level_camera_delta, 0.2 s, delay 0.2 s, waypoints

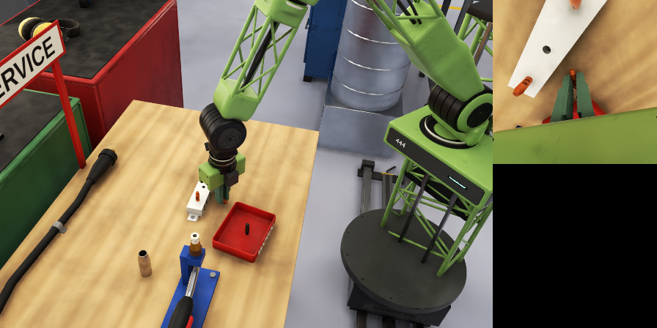R -29 838 794, 0 100 0, 76 0 65, 8. Camera 841, 3 66 75, 100 -4 0

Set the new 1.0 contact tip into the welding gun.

R497439462493509479493
